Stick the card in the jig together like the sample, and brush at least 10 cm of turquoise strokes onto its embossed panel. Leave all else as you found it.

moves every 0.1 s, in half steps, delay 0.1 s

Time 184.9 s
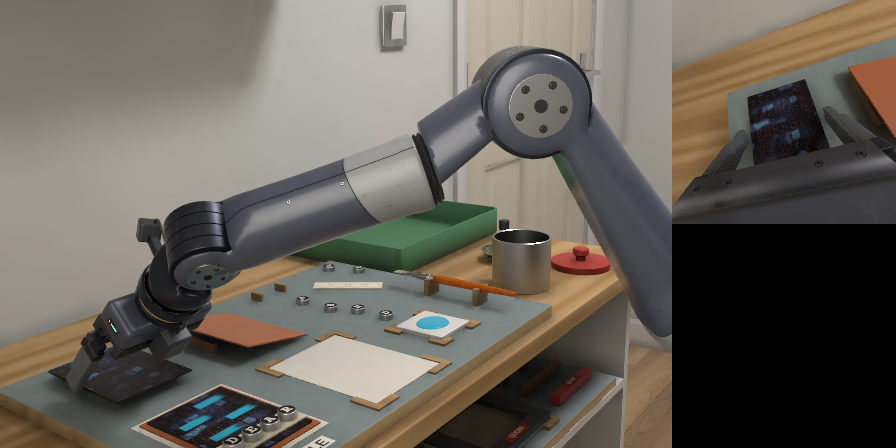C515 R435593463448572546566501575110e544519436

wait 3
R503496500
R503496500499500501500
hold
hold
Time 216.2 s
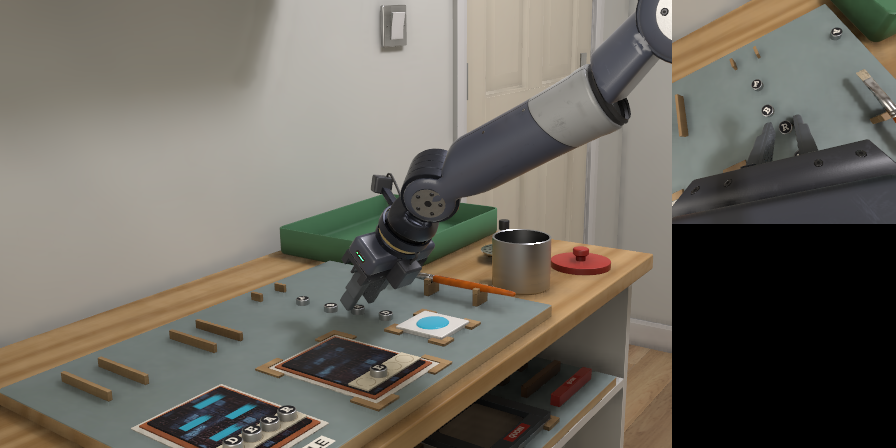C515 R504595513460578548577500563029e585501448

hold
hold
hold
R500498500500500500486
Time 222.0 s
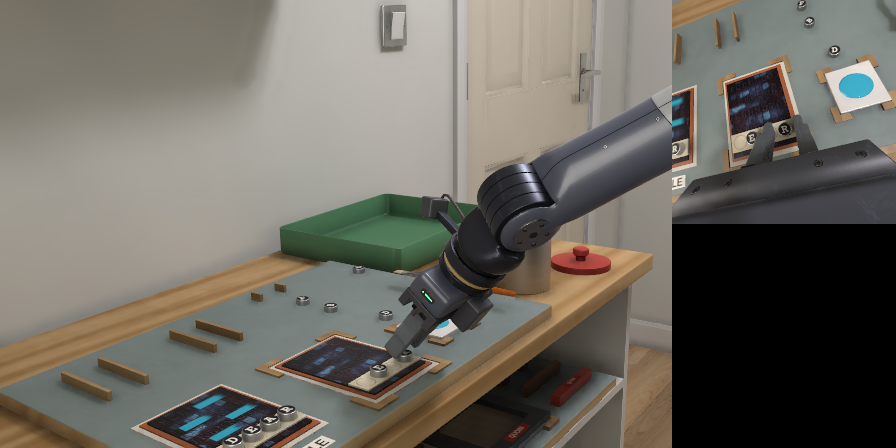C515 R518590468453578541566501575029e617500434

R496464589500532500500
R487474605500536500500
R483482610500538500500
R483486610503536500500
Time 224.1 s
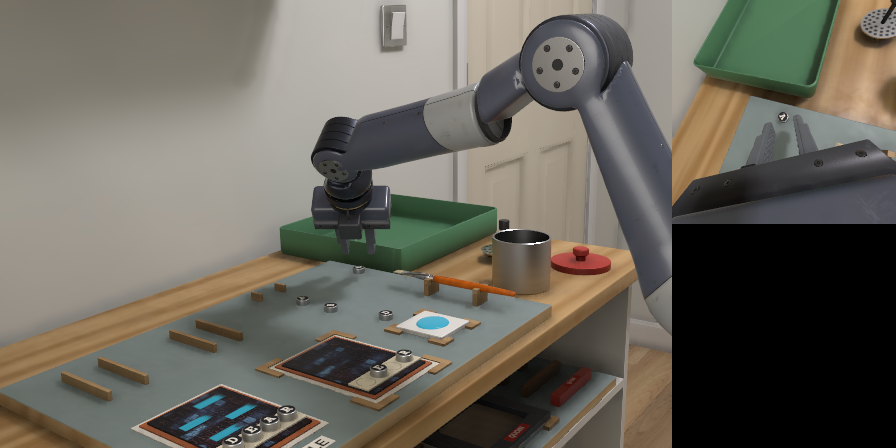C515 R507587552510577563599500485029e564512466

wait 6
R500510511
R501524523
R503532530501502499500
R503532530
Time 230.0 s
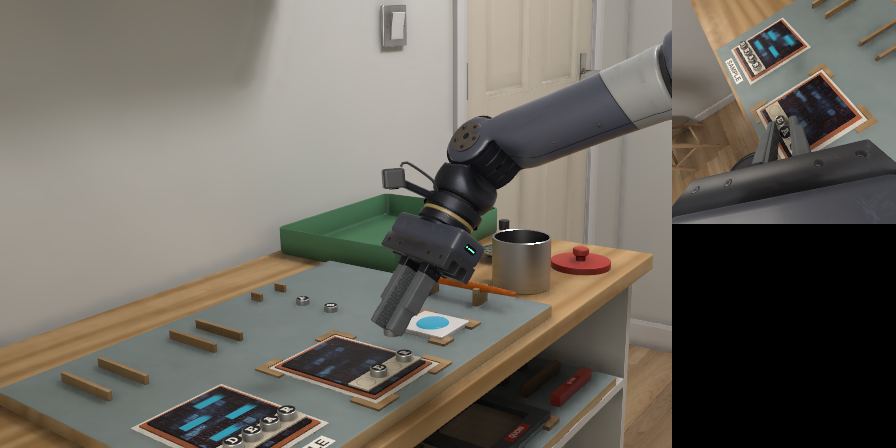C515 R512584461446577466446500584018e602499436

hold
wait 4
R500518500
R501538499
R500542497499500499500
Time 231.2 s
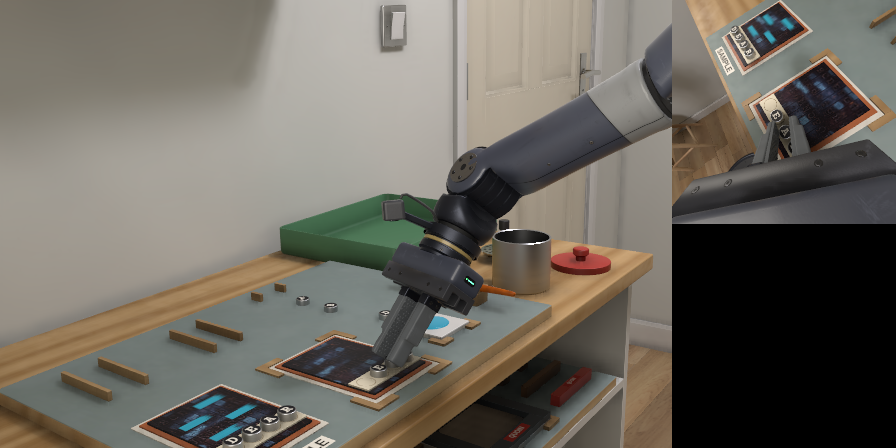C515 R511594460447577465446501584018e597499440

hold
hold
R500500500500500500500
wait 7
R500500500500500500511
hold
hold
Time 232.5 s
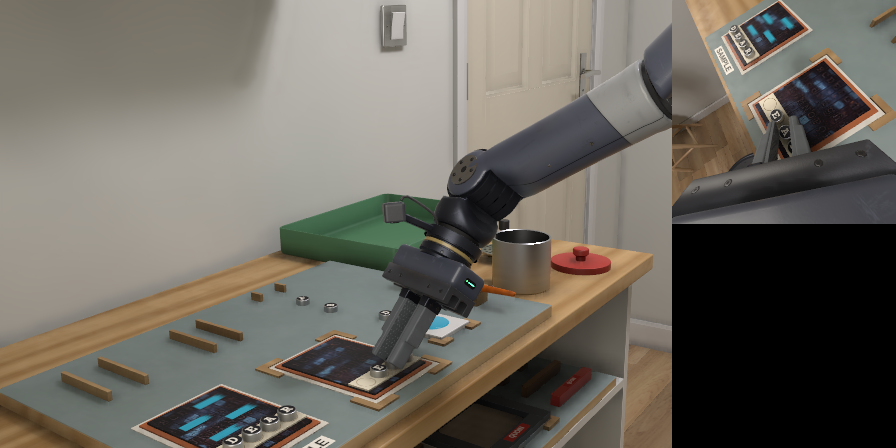C515 R511594460447577465446501584028e597499440

hold
R503496503
R513484512500502500500
R522470526500504500500
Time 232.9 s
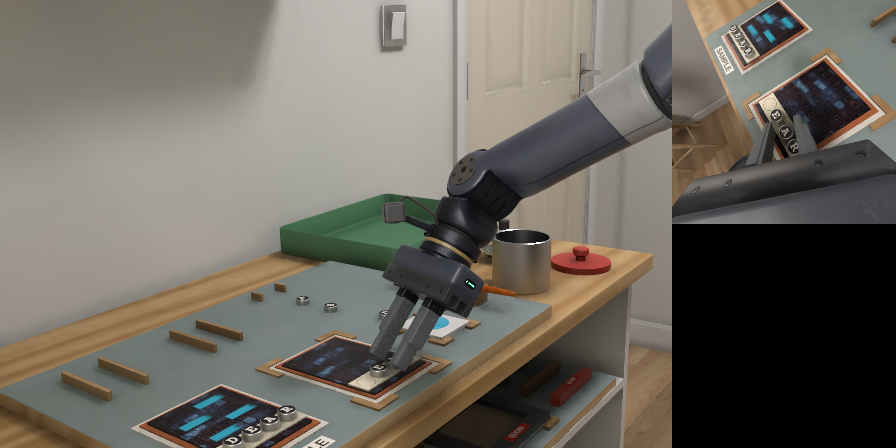C515 R512593461447577465446501584029e598499439

R527460547500512500500
R527460565501522499500
R520470578501528499500
R512480587501534499500
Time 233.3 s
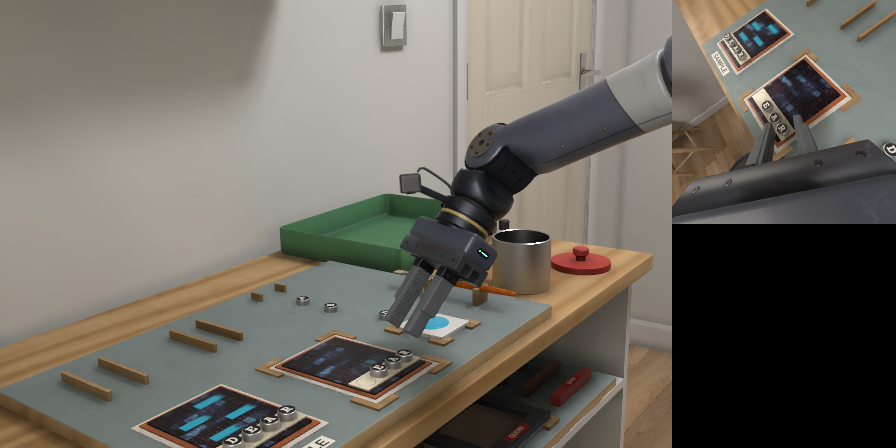C515 R517585472443577472456500590029e602499436

R508492589501536499500
R508500586501534499500
R509506587501534499500
R509510585501534499500
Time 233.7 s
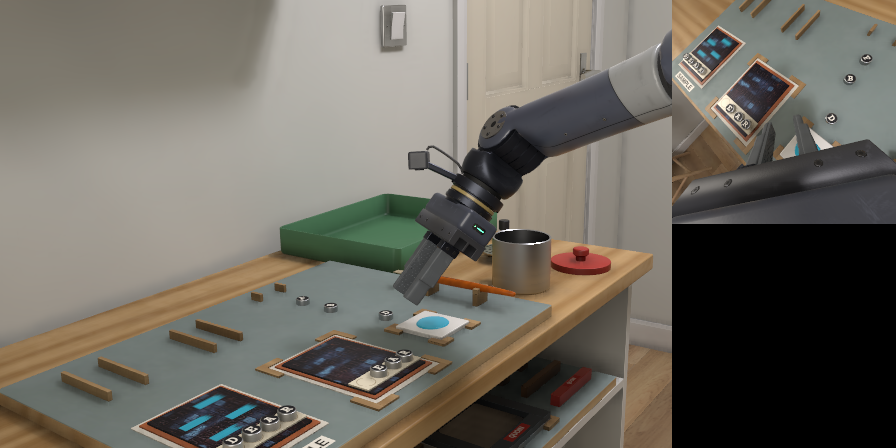C515 R519584491439578488481500598029e599499440

R507510569501528499500
R508508551500522500500
R504504525500512500500
R500502508
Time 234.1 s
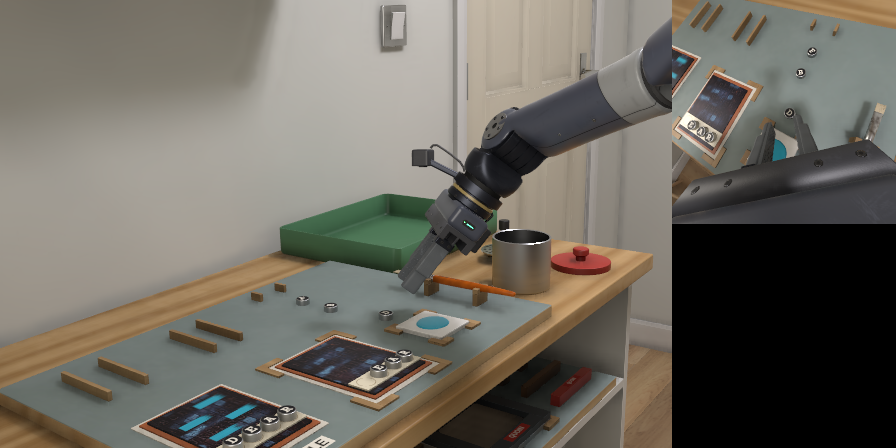C515 R521586504438578499500501600029e597499443

hold
hold
hold
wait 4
R487512499
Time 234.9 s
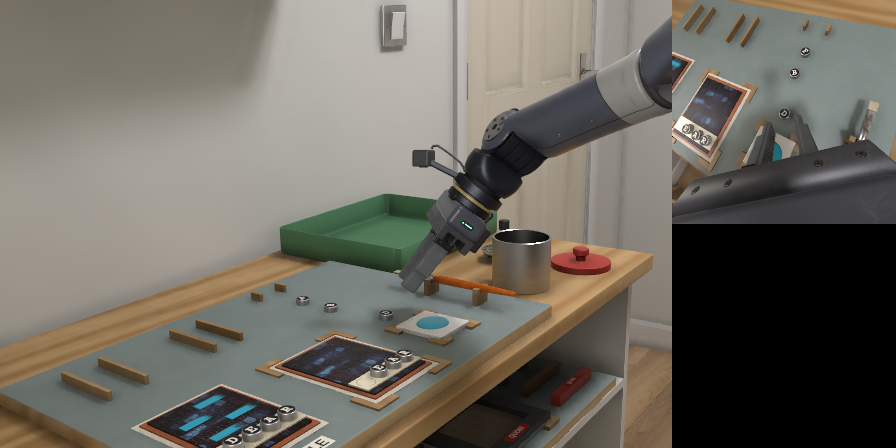C515 R521586505438579500500500600029e597499443

R474526498
R467534500
R467536500
R473530500501500501500
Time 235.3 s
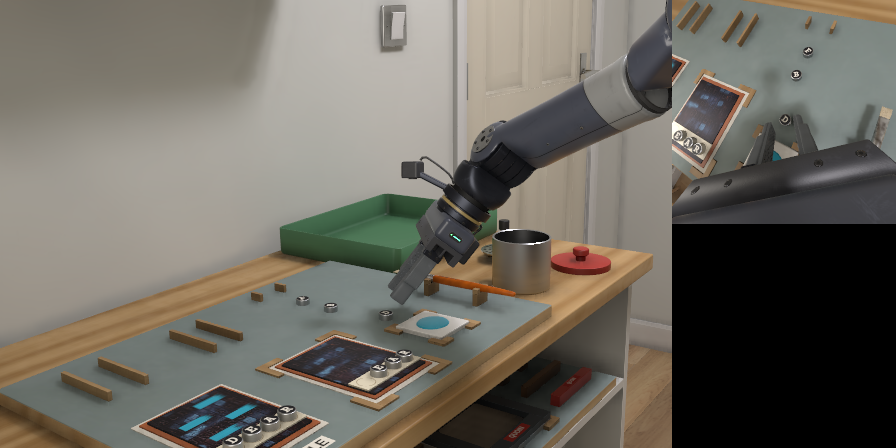C515 R515592505438579500500500600029e592500449

R482522499
R492510500
hold
hold
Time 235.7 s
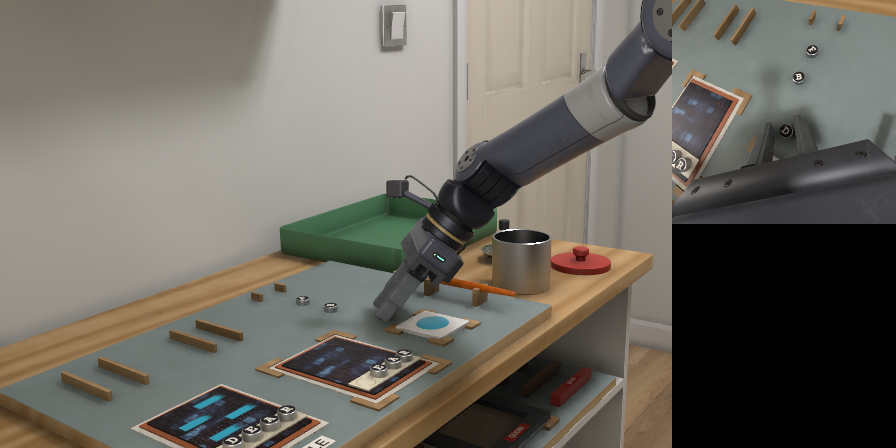C515 R512596505438578500500500600029e590500451

hold
R501500499500500500486
hold
R500500500
hold
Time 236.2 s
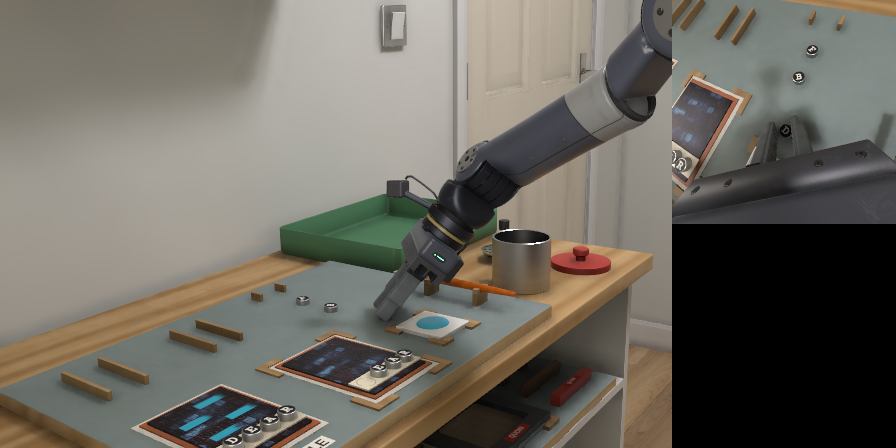C515 R512596505438578500500500600018e590500451

R500488500
R500470497500500500495
R496454480500498500500
R493448455500492500500
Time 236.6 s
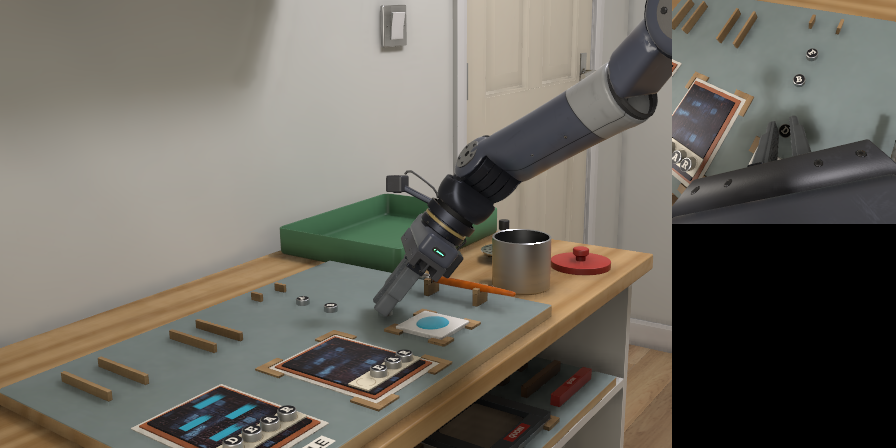C515 R512591504438578500500500600018e593500447

R489454430500488500500
R485466413500488500500
R484478406500486500500
R484486406499484501500
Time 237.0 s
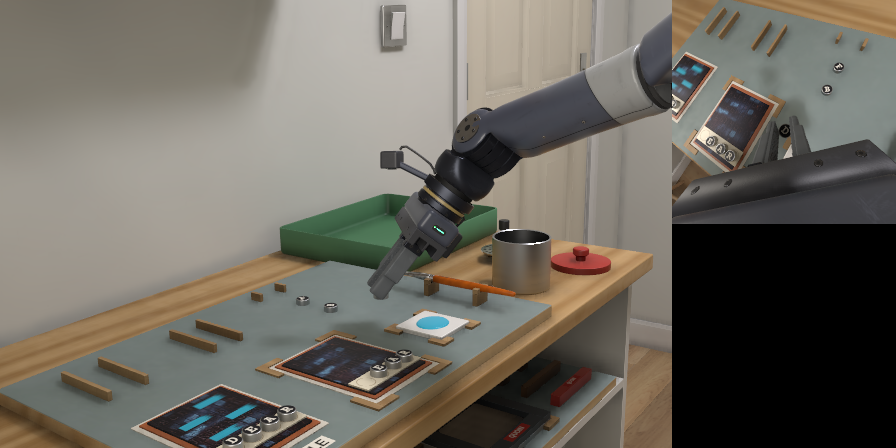C515 R509582486439579495491499600018e600499438

R484492406499484501500
R484498406500484500500
R484506406499486499500
R484510406497486500500
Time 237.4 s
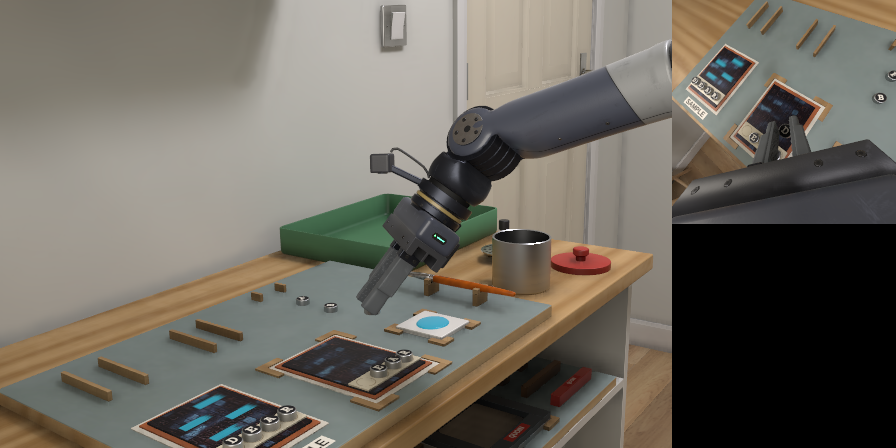C515 R505582468439579489481499598018e605499434

R488510418499486501500
R492508441499490501500
R494506465500494500500
R498502485
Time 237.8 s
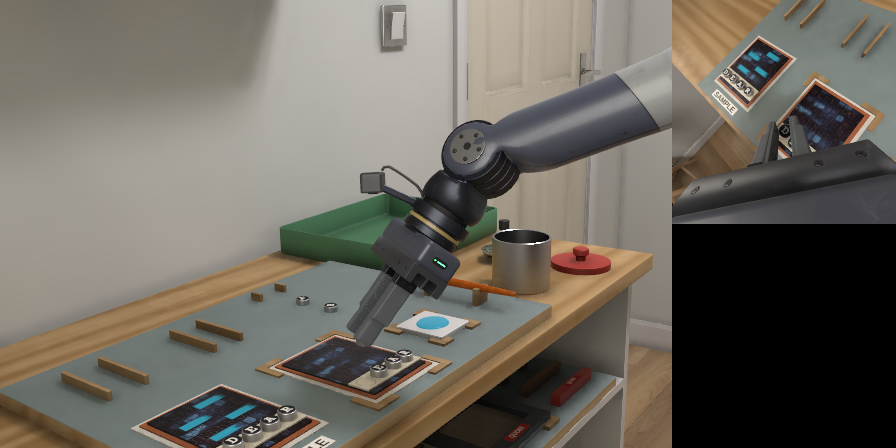C515 R503584452440578483473500596018e607499434

R500500497
hold
hold
hold
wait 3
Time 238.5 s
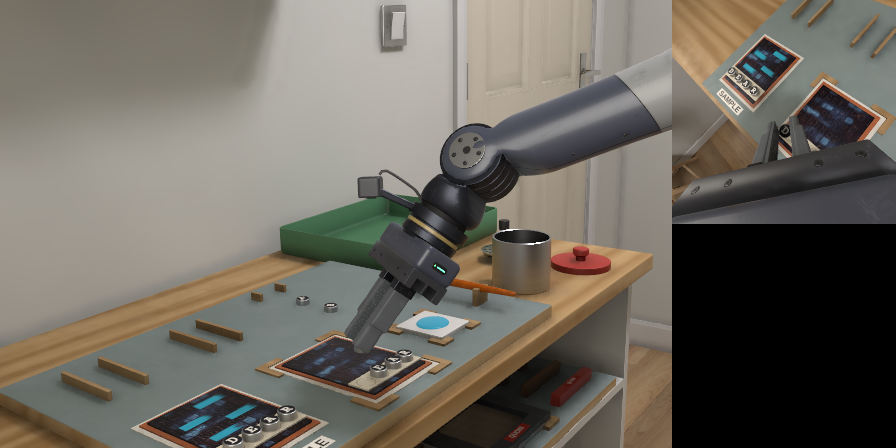C515 R503584451441579483472499596018e607499434

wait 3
R499500501
hold
hold
R501500501
hold
R501502501
R501518501
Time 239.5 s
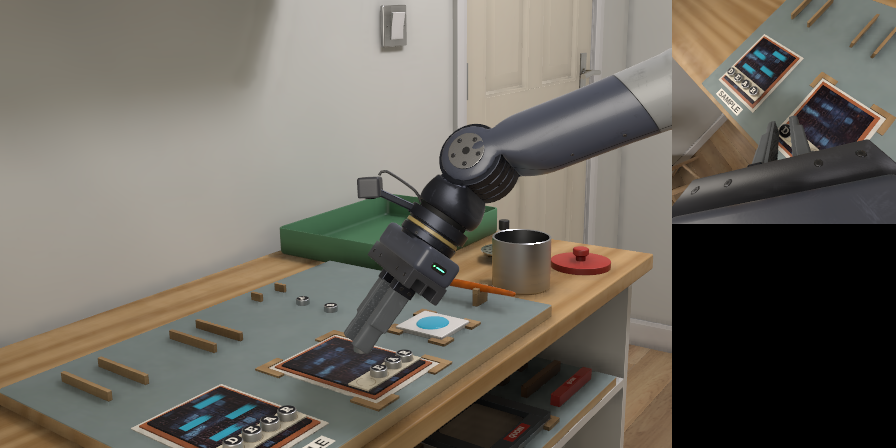C515 R503584451441579483472499596018e607499434

R504536501
R506540503497500500500
R503536503
R501528501
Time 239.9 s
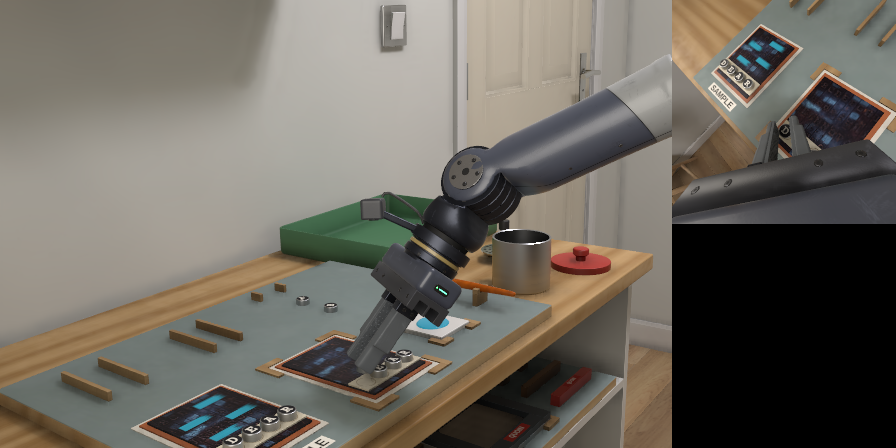C515 R503592452440578482472501596018e603499436

R501516499
R503508500
hold
hold
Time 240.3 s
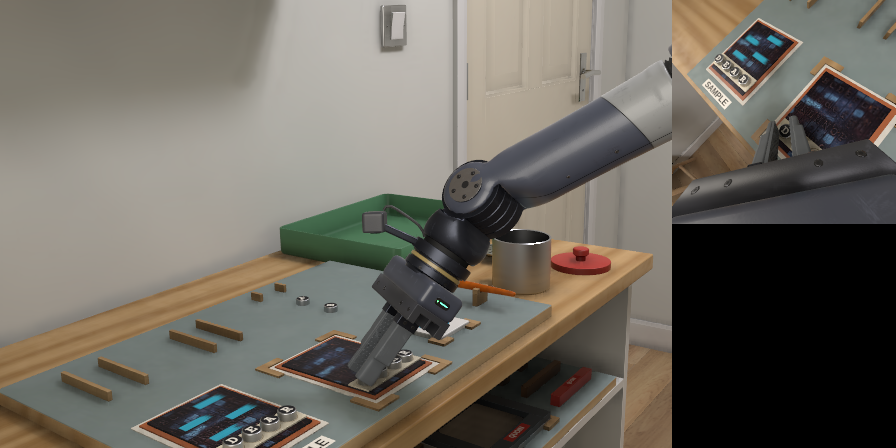C515 R503594451440578482472500596018e601498437

R500500500500500500500
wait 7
R500500500500500500510
R500500500500500500509
hold
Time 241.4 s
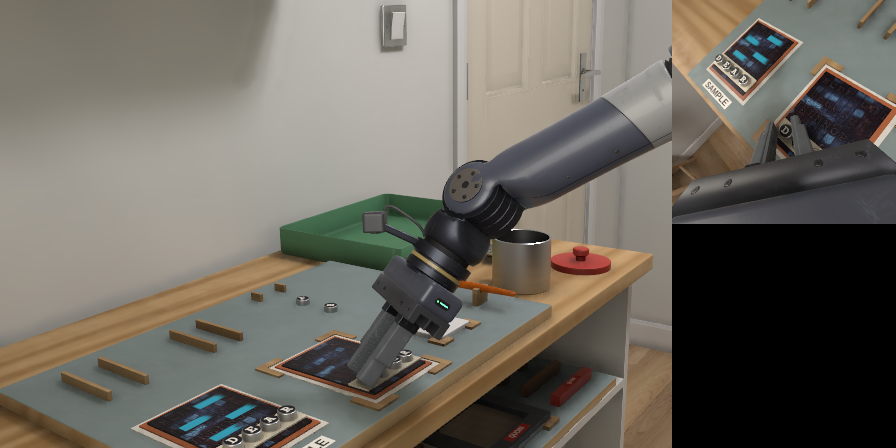C515 R503594451440578482472500596028e602499437

hold
hold
R501492501
R501480501500500497500
R501480501
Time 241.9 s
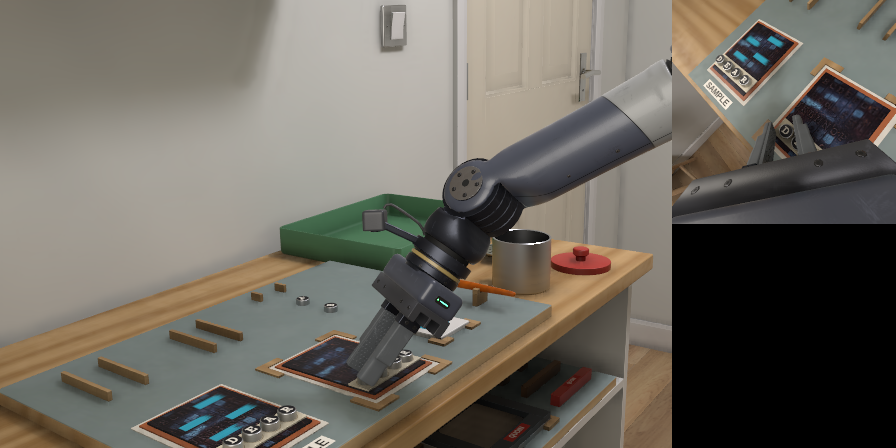C515 R503592451440578482472500596027e603499436

R500490500
hold
hold
R501500501500500500479
hold
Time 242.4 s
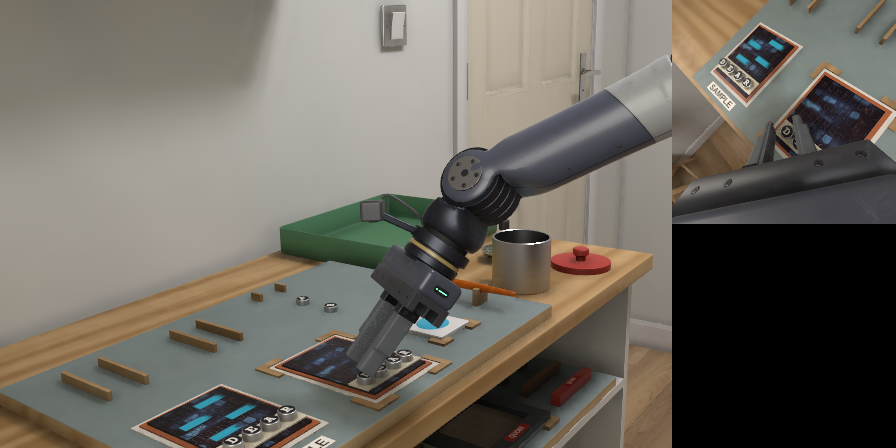C515 R504591451441579482472501596026e603499436

hold
hold
hold
hold
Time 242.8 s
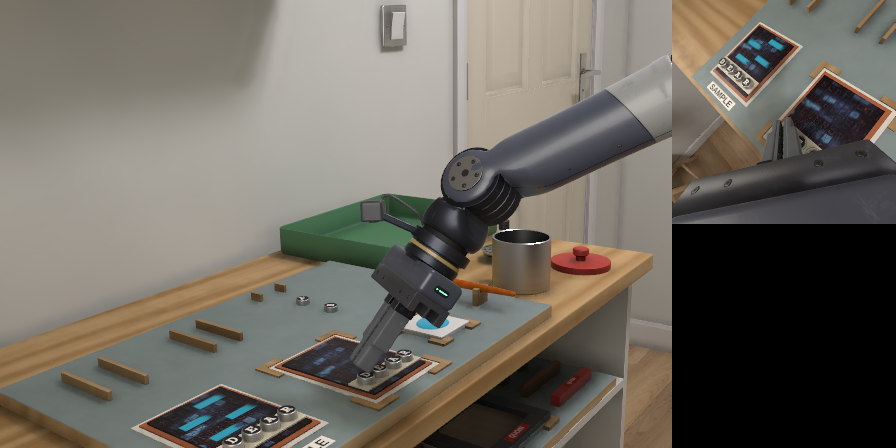C515 R504591452441579482472501596002e603499436

hold
R500500500
R500504500
R500510500
R500514500
R500512500
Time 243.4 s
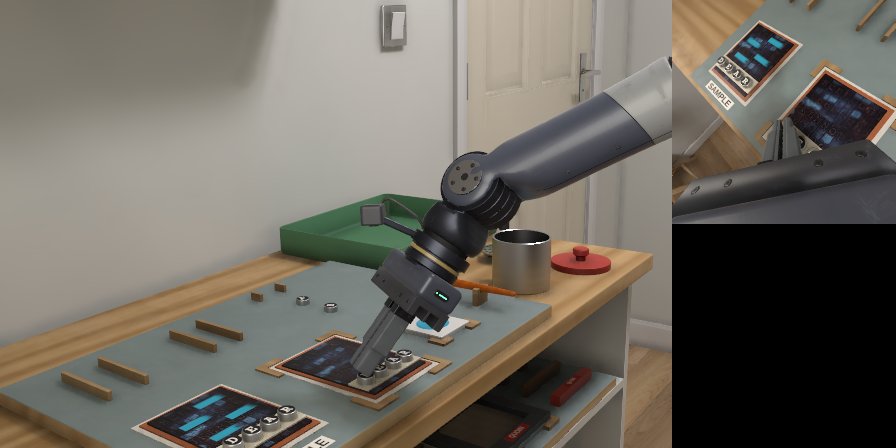C515 R503592451441578482472501596002e602499436

hold
R501502501
R501494501
R510492512
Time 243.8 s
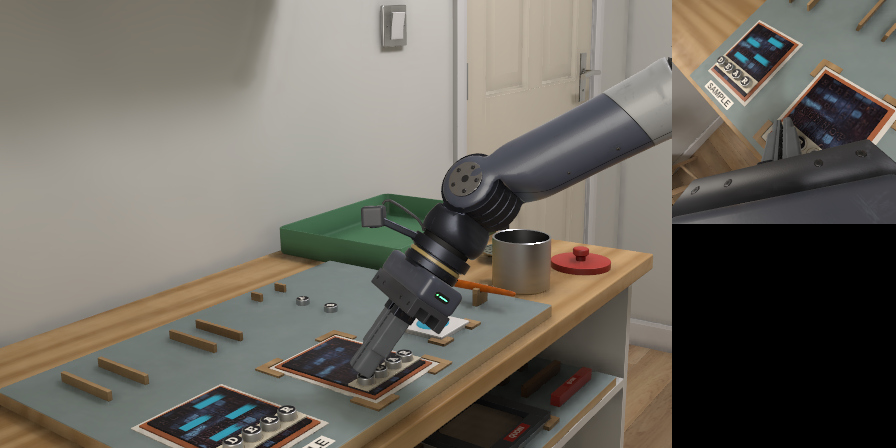C515 R504592451441579482472501596002e603499436

R524496530
R525504532
R513512515
R503512503
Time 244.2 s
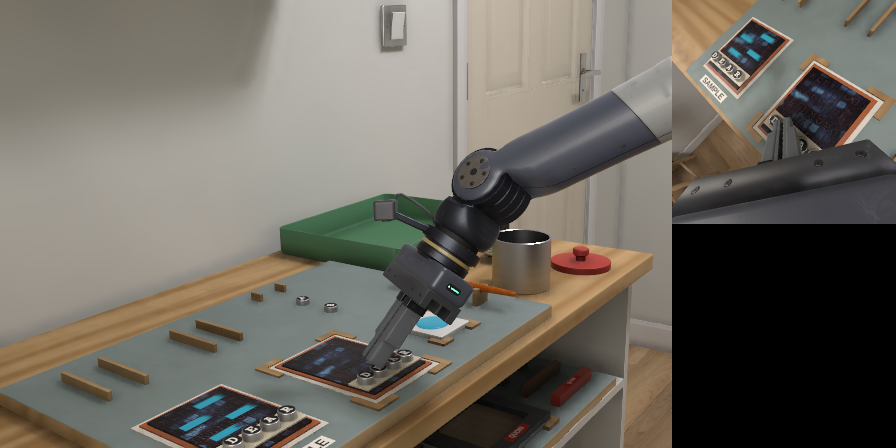C515 R507592456440578482472501596002e604499435

hold
R500502500
R500494500
R510492512
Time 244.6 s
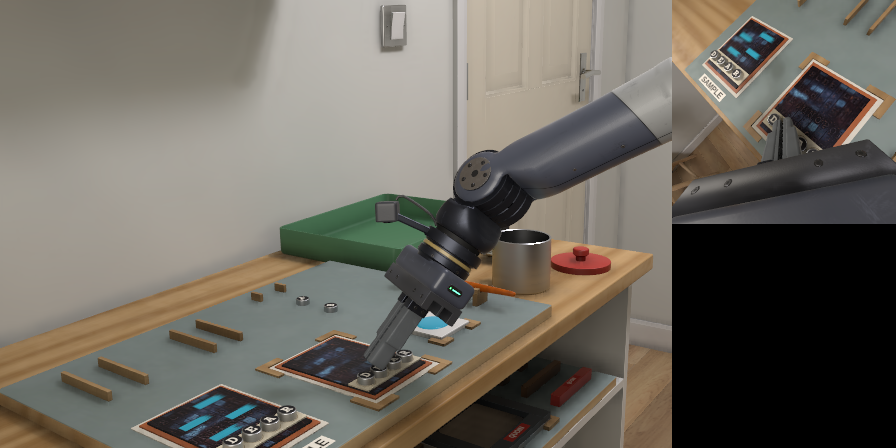C515 R507592456441578482472501596002e604499435

R524496530
R525504532
R512512517
R502512504
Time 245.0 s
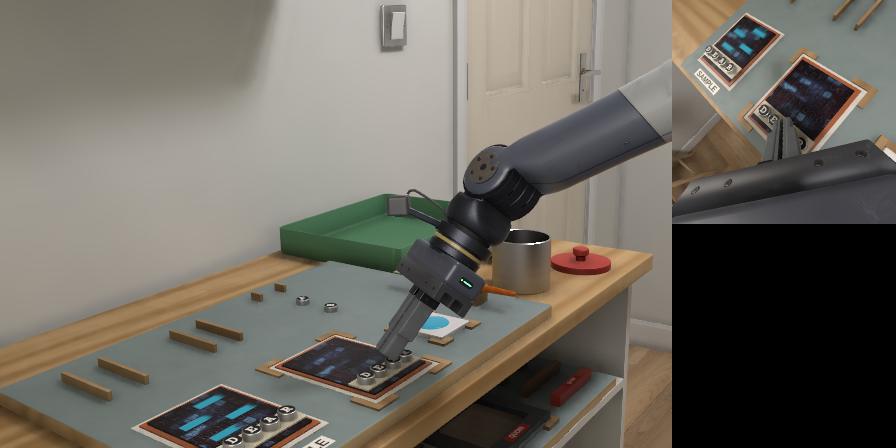C515 R511592461440578482472501596002e605499435

hold
R500504500
R500494500
R509492511
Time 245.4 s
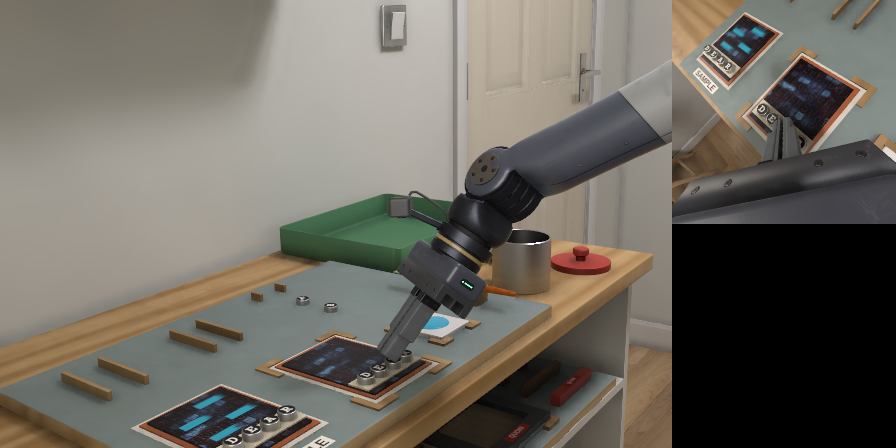C515 R512592461441578482472501596002e605499434

R524496530
R525504532
R513512515
R503512503
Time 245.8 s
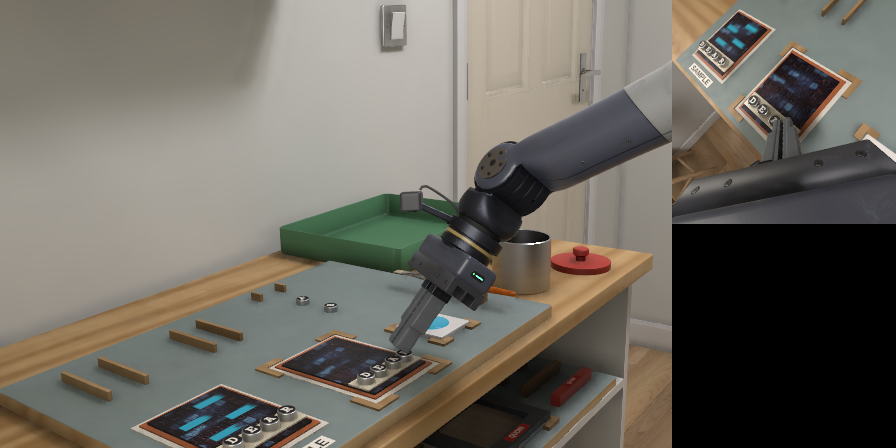C515 R515592466440578482472501596002e605499434

R500508500
R500502500
R500494500
R500486500
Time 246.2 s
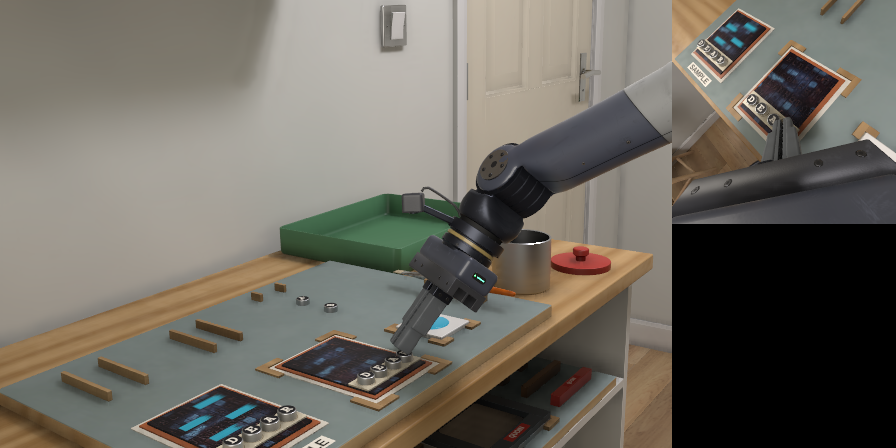C515 R516592466441578482472501596002e605499434

R500480500
R500484500
hold
hold
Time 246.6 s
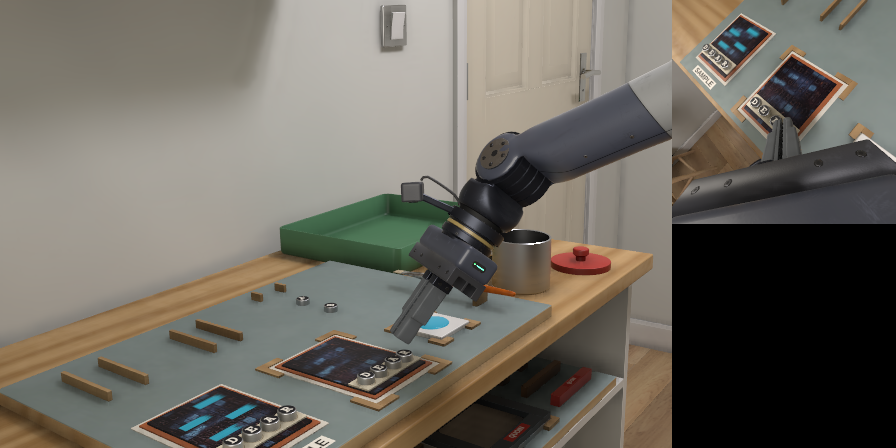C515 R516589466441579482472501596002e607499433

R500496503500500500529
R502478510500504500500
R505462524500510503500
R512462549500522503500
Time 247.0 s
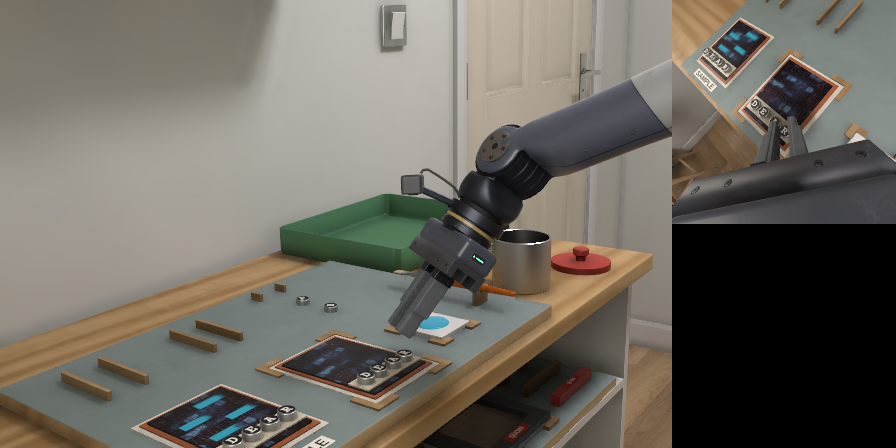C515 R516585468440578484475500597023e609499431

R517472570499532504500
R520480578500536506500
R523482581500538506500
R527484580502538504500
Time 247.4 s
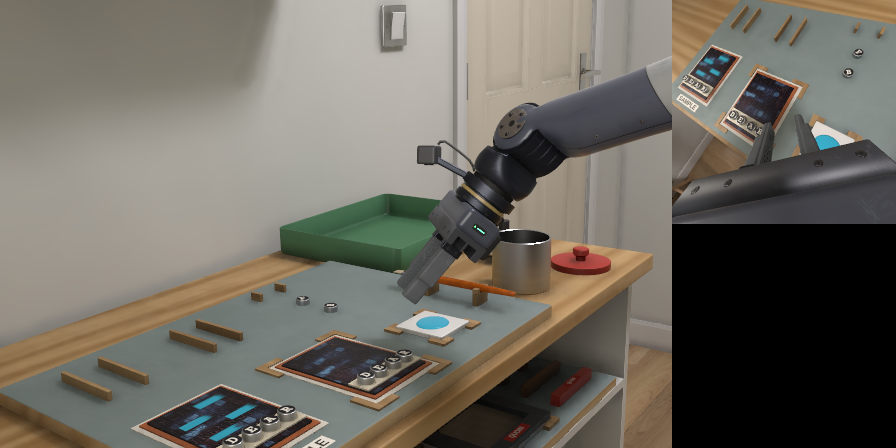C515 R520580484435576500501501600031e609499428

R533488577502538504500
R539494569502538504500
R546498565503540506500
R553502560503538506500
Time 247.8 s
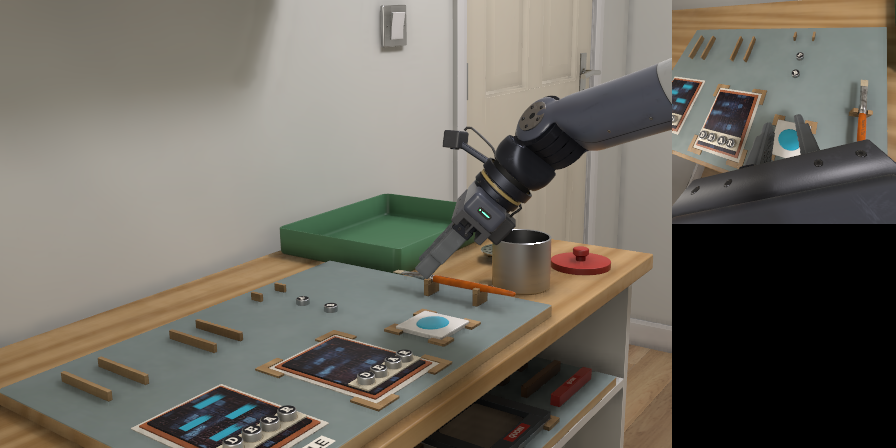C515 R528578500435573520529500596031e609500425

R560504556503538506500
R564508554503538503500
R564510551503538503500
R558510546503532503500
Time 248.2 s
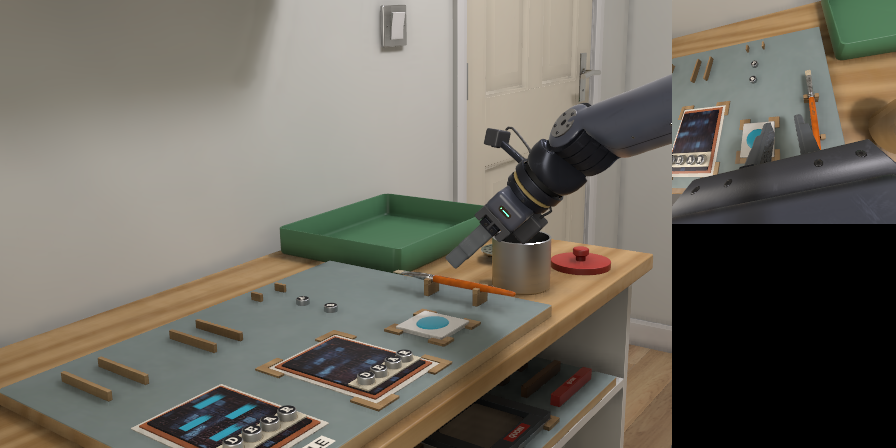C515 R542579511441571539555500584031e609500421

R547508535503526503500
R526504519501516501500
hold
R501500501
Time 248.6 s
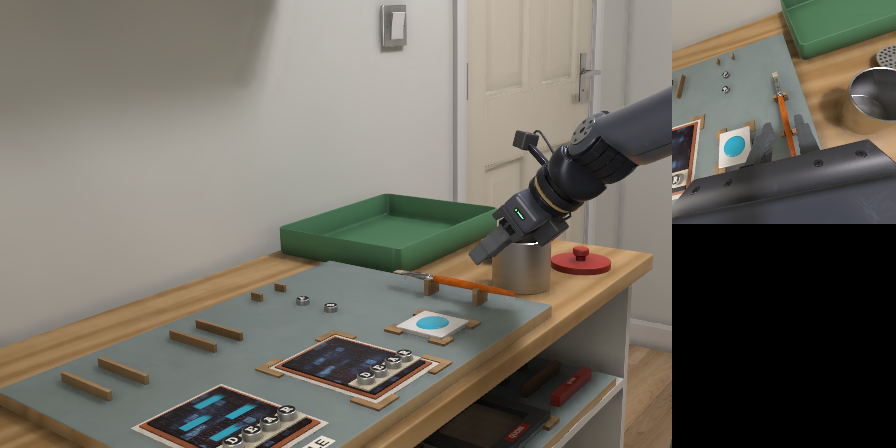C515 R548580516445569547565500576031e608500420

hold
hold
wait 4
R488518510
R475538518
